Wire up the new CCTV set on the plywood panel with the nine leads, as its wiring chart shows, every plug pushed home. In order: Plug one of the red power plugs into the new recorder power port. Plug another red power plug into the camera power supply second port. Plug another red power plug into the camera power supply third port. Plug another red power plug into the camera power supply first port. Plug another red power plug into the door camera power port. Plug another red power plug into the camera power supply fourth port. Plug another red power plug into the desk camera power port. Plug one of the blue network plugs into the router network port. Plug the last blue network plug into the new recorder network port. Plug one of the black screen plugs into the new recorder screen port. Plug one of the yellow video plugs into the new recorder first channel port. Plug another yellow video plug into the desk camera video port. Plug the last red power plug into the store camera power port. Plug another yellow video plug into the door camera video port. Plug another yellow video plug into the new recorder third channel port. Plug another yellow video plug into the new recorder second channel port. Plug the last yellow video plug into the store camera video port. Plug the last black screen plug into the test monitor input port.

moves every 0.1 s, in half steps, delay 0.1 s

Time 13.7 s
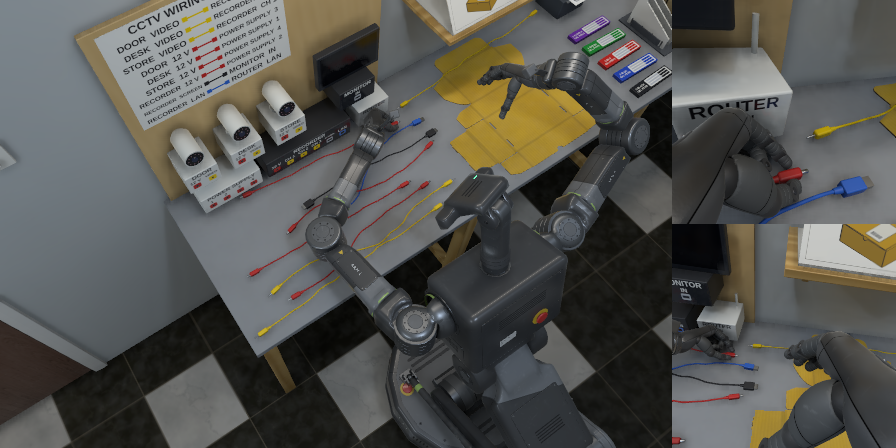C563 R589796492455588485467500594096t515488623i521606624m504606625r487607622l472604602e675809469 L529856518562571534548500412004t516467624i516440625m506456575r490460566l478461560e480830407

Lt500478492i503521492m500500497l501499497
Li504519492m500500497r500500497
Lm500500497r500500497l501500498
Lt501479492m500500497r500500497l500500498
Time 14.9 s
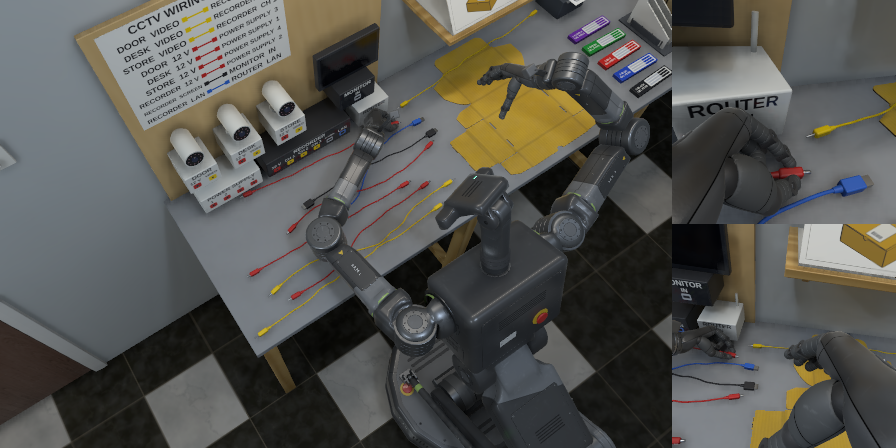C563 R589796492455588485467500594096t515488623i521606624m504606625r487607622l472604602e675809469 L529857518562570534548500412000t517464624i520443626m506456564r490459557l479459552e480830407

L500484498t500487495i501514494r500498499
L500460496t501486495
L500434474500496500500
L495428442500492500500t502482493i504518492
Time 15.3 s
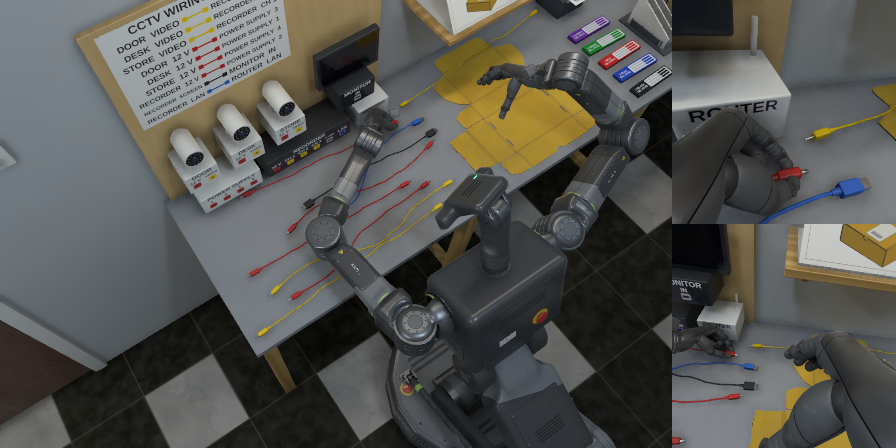C563 R589796492455588484467500594096t515488623i521606624m504606625r487607622l472604602e675809469 L529854519562571534548500412000t516464624i516443625m506455563r490457556l478458551e480828408

L493438412500488500500i503518493
L492448398500486500500t502480492i502521491
L492452394500486500500t503479491i501521490
L490454396500486500500t504479492e455470441
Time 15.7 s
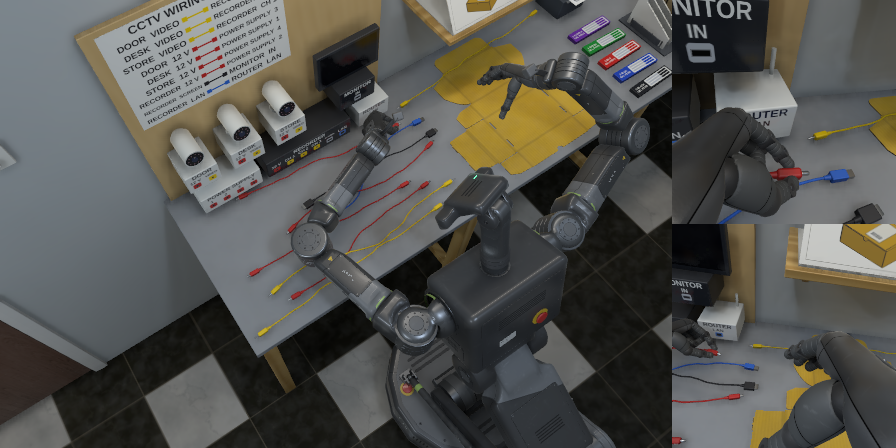C563 R589795492455588485467500594096t515488623i521606624m504606625r487607622l472604602e675809469 L528841503559571539555500416000t514464623i517443625m506455563r490457556l478458551e470822398

L484454397498484500500t504480492i503521491
L478452397498484500500i504520491
L472450400498484500500t504481493i502519492
L468446404500482500500i499518492
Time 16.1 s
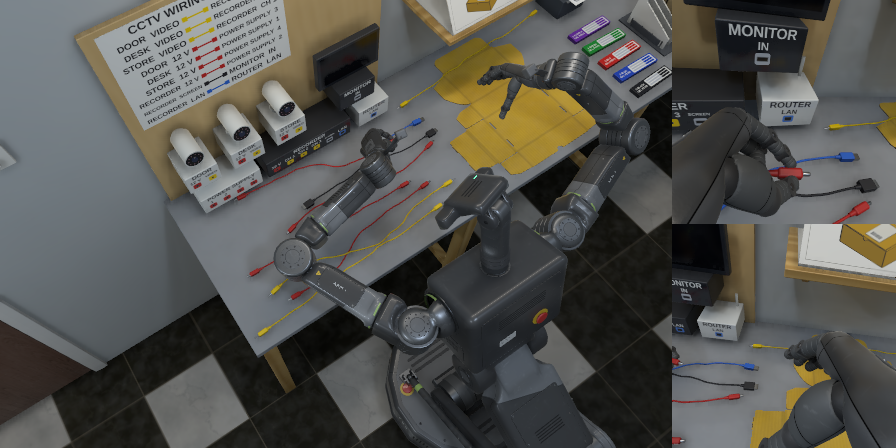C563 R589796492455588485467500594096t515488623i521606624m504606625r487607622l472604602e675809469 L524832483554571546565500424000t514463623i520443625m506455563r490457556l478458551e461816385

L466446406500482500500t505482493
L464444405498482500500t505483494i502517493
L462444407498482500500
L460444407498480500500i503516494
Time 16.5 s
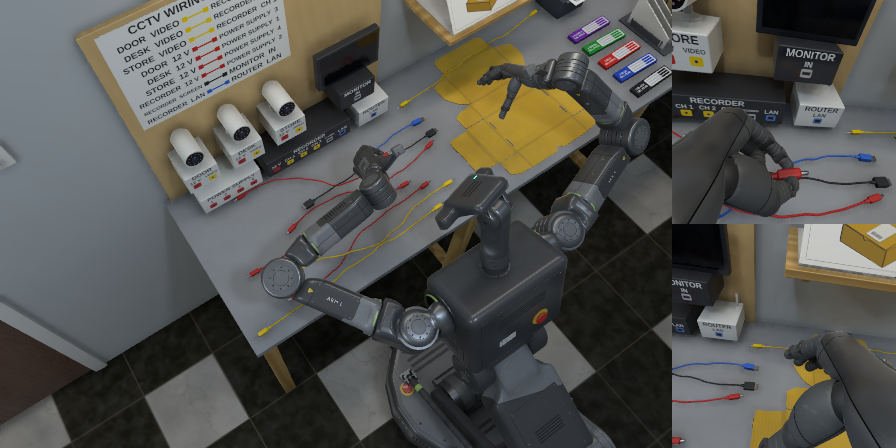C563 R589796492455588484467500594096t515488623i521606624m504606625r487607622l472604602e675809469 L517821464547571553574500433000t515464624i516443625m506455563r490457556l478458551e455809372

L460444407498482500500t503483494e490466427
L460444407498482500500t502484494e492466420
L460444407500482500500
L462446407500480500500t501485495i502516494
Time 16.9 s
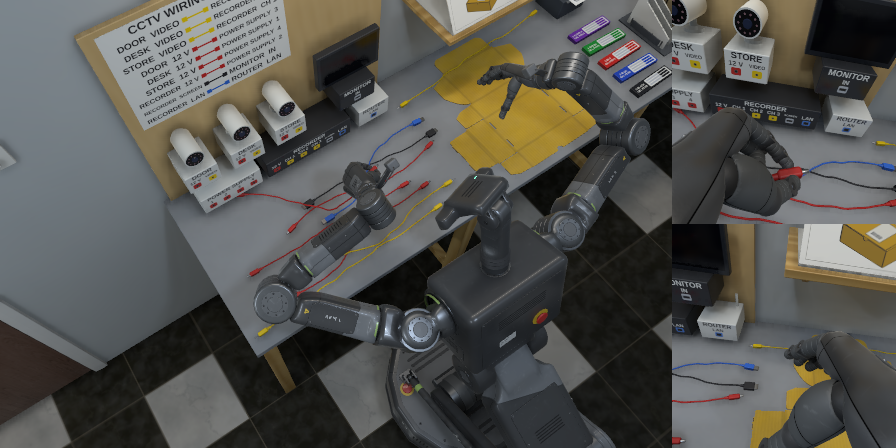C563 R589795492455588485467500594096t515488623i521606624m504606625r487607622l472604602e675809469 L509809445539571559583500444000t516464624i517442625m506455563r490457556l478458551e452803356

L462444407498480500500
L462444407498482500500
L463444411498482500500t502485495i502515494
L463446413498482500500t502486495i502514494
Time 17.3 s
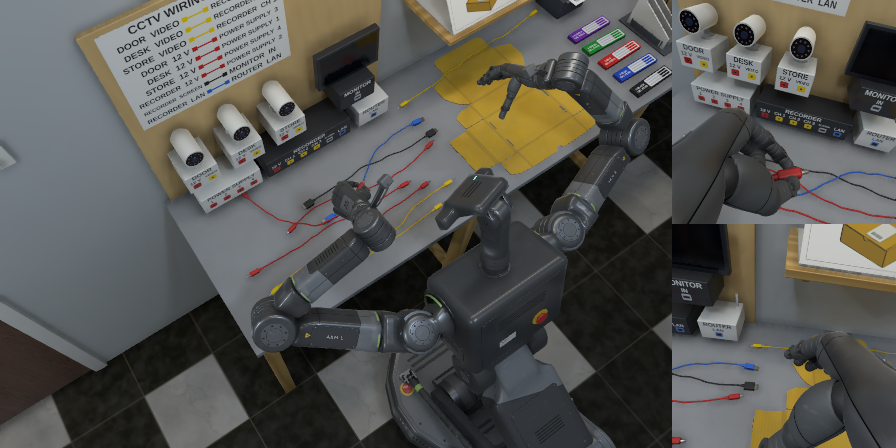C563 R589795492455588485467500594096t515488623i521606624m504606625r487607622l472604602e675809469 L500798426531571564590500456000t515464624i516443625m506455563r490457556l478458551e452799341

L465450419498482500500
L472458428500486500500
L477464442500488500500t502484494i503516494
L482472455498490500500t502482493i503518493
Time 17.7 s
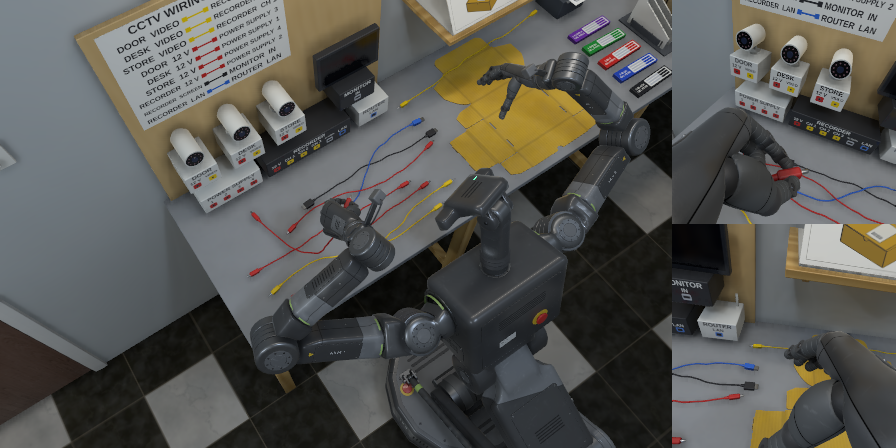C563 R589795492455588485467500594096t515488623i521606624m504606625r487607622l472604602e675809469 L493789410522570567595500468000t515464624i516443625m506455563r490457556l478458551e454798330

L490482473t502483494i503517493
L497492488t501490497i502511496m500500499
Lt501493498i502508497
hold
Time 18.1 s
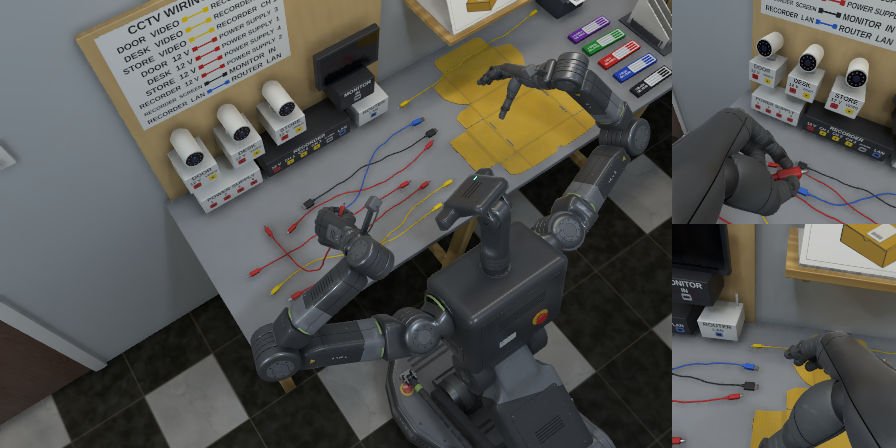C563 R589796492455588485467500594096t515488623i521606624m504606625r487607622l472604602e675809469 L490785404520571568596500472000t515464624i516442625m506455563r490457556l478458551e455798327

hold
Lt501492497
Lt501491497i501509497
hold
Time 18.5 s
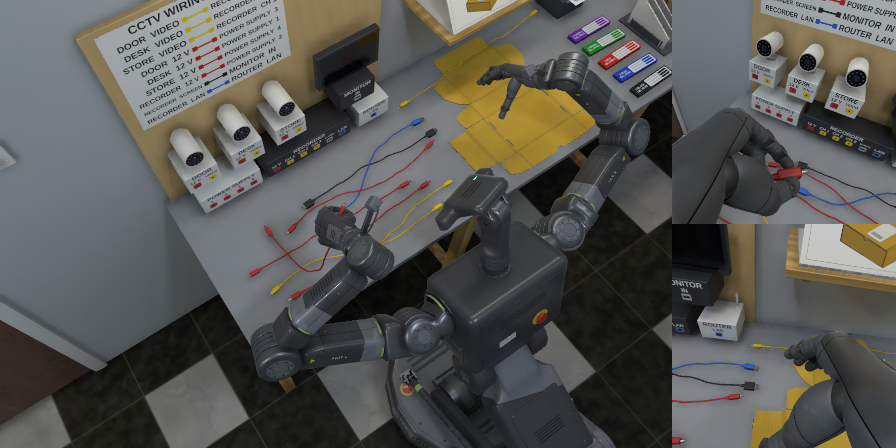C563 R589796492455588485467500594096t515488623i521606624m504606625r487607622l472604602e675809469 L490785404519571568596500472001t515464624i517442625m506455562r490457556l478458551e455798327

hold
hold
hold
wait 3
L493514511500492500500
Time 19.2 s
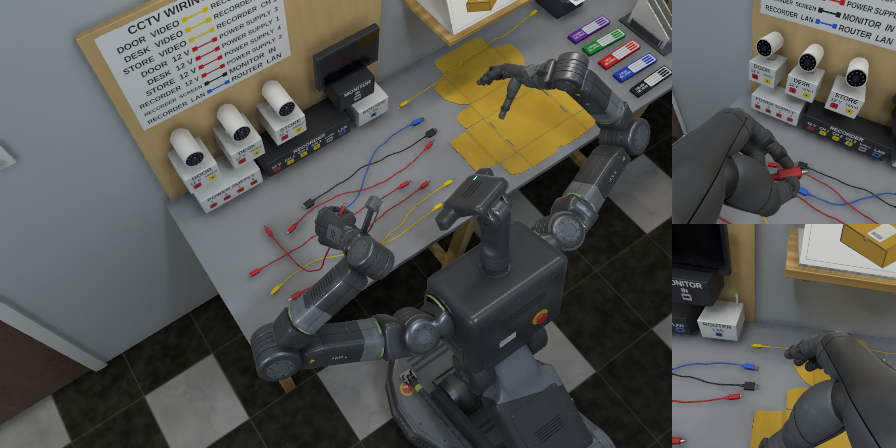C563 R589795492455588485467500594096t515488623i521606624m504606625r487607622l472604602e675809469 L490785404520571568596500472001t515464624i517442625m506455562r490457556l478458551e455798327

L484532525500482500500e499498510
L477550540500474500500e497496516
L474560546502468500500e498492520
L470568553502464500500e497490534
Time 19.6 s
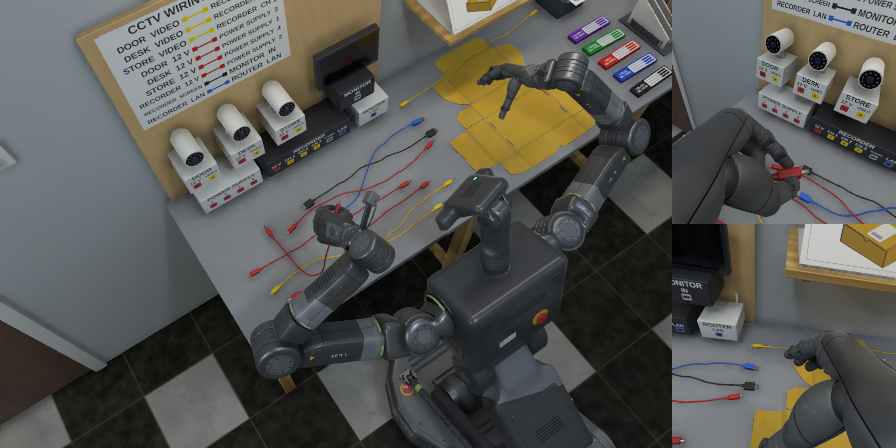C563 R589795492455588485467500594096t515488623i521606624m504606625r487607622l472604602e675809469 L487791409512571569599500483001t515464624i517442625m506455562r490457556l478458551e454798329

L468568553500464500500t501488496i501512496e500484544
L468568555500464500500t502486495i502514495e502478552
L468568555500464502500t502483494i502516494e506468554
L468568555500464502500t502481493i503519492e513460559
